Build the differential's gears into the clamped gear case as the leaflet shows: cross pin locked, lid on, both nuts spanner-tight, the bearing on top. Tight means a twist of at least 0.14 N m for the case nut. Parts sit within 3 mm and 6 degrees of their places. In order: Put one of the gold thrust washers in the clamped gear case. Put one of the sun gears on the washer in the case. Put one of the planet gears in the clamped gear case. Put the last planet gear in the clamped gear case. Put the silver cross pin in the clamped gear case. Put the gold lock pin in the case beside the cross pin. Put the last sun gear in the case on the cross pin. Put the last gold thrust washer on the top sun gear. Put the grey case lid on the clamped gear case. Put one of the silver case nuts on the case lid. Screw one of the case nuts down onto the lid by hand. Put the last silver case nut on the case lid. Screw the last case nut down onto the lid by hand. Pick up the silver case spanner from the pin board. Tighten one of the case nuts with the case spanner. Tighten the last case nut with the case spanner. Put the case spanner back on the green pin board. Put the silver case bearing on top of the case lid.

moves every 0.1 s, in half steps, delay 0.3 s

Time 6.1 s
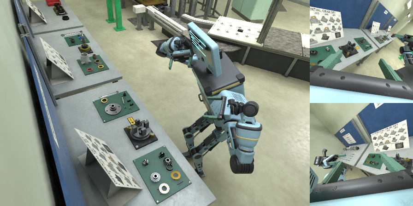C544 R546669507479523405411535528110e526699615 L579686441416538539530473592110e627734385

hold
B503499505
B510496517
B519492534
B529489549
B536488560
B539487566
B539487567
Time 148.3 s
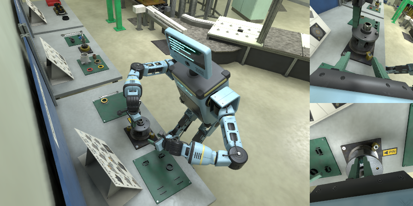C544 R479753460500600501454499589012e479699537 L511754439447551568578499562064e617723387

R500502498500606500500
R500502498500606500500
R500502498500598500500
R500502498500562500500
R500502498500522500510
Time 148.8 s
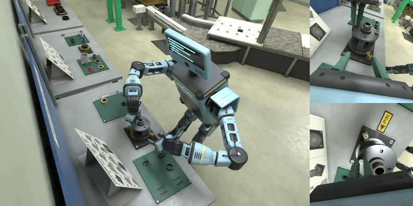C544 R479753460500600501550499587012e480697537 L511754439447551568578499562064e617723386

R500502498500504500509
hold
hold
R500500500500492500500
R500500500500454500500
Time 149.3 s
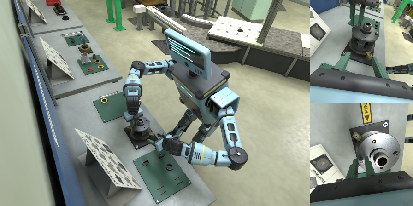C544 R479753460500600502584499554021e480696536 L511754439447551568578499562064e617723386

R500500500500414500500
R500500500500398500500
R500500502500394500500
R502500502500392500500
R500500500500392500500
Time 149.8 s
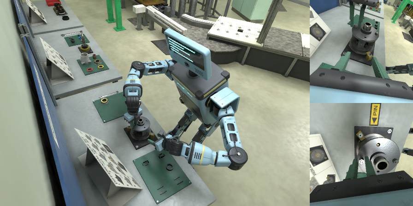C544 R479753460500600501562499579021e480697536 L511754439447551568578499562064e617723386

R500500500500394500500
R500500500500392500500e500502498
R500500500500392500500
R500500500500392500500
R500504500502392500500
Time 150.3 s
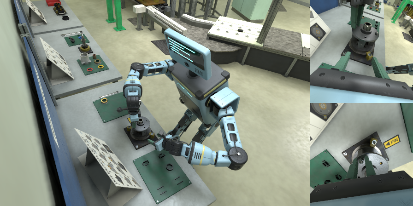C544 R479753460500600501468499595021e479699537 L511754439447551568578499562064e617723386

R500498500500392500500
R500498500500392500500
R498500502500394500500
R500500500500394500500
R500500500500392500500
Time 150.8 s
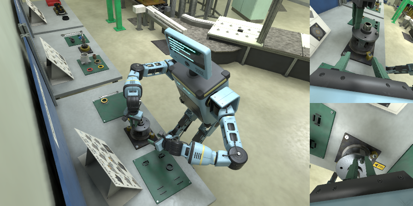C544 R479753460500600501403499522021e479701537 L511754439447551568578499562064e617723387

R500500500500394500500
R500500500502394500500
R500500500502392500500
R500500500500392498500
R500500500500394498500
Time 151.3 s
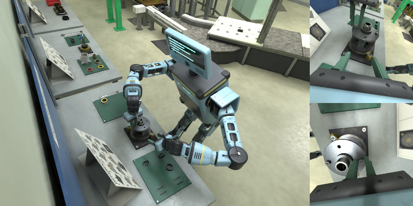C544 R479753460499600501429500430021e479702537 L511754439447551568578499562064e617723387

R498500500500394500500
R500500498500394500500
R500500500500394500500
R500500500500392500500
R500500500500400500500
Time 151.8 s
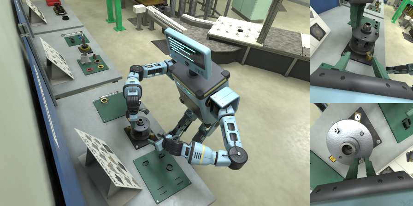C544 R479753460500600501522501402021e479704537 L511754439447551568578499562064e617723387

R500500500500436500500
R500500500500476500500
hold
hold
R500500500500502500479
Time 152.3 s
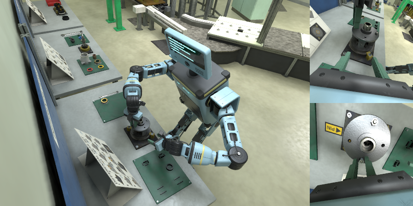C544 R479753460500600501588501453021e479705537 L511754439447551568578499562064e617723387

hold
hold
hold
hold
hold
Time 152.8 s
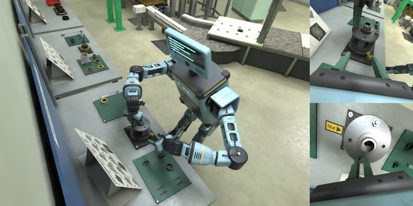C544 R479753460500600501589501454012e479705537 L511754439447551568578499562064e617723387

R500500500500544500500e500492500
R500500500500588500500
R500500500500606500500
R500500500500606500500
R500500500500606500500
R500500500500608500500
R500500500500608500500
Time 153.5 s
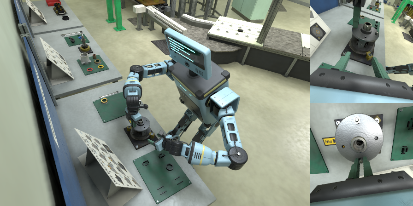C544 R479753460500600501554501416012e479704537 L511754439447551568578499562064e617723386

R500500500500608500500
R500500500500606500500
R500500500500606500500e502486498
R500500500500608500500
R500500500500606500500
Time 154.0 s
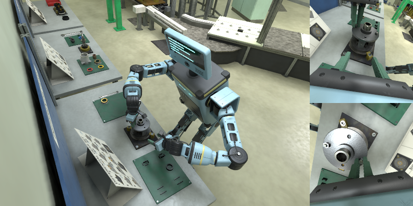C544 R479753460500600501458501409012e479703537 L511754439447551568578499562064e617723386

R500500500500608500500
R500500498500608500500
R500500498500608500500
R500500498500608500500
R500500498500608500500
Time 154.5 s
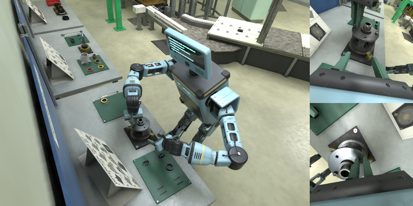C544 R479753460500600501401500487012e479701537 L511754439447551568578499562064e617723387

R500500498500608502500
R500500498500606502500
R500500498500606500500
R500500498500606500500
R500500498500608500500
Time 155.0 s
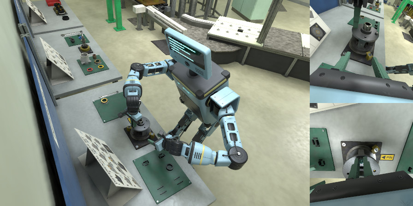C544 R479753460500600501436499577012e479700537 L511754439447551568578499562064e617723387

R500500498500608500500
R500500498500608500500e504484498
R500500500500606500500
R500500500500598502500
R500500500500564500500
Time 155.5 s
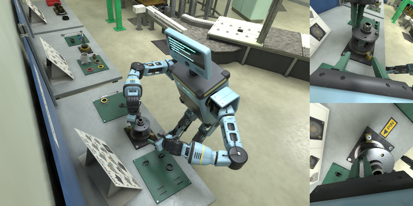C544 R479753460500600502531498595012e480698536 L511754439447551568578499562064e617723387

R500500500500522500510
R500500500500504500509
hold
hold
R500500500500492500500
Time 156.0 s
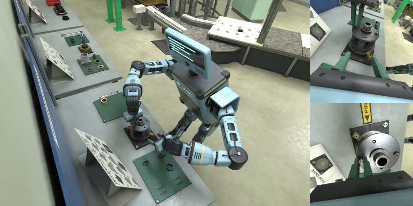C544 R479753460500600502584499554013e480695537 L511754439447551568578499562064e617723387

R500500500500454500500
R500500500500414500500
R500500500500398500500
R500500500500394500500
R500502500500394500500
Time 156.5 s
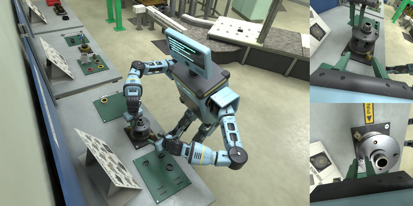C544 R479753460500600502575499566021e480696537 L511754439447551568578499562064e617723387

R500502500500392500500
R500500500500392500500
R500500500500392500500
R500500500500394500500
R500500500500392500500
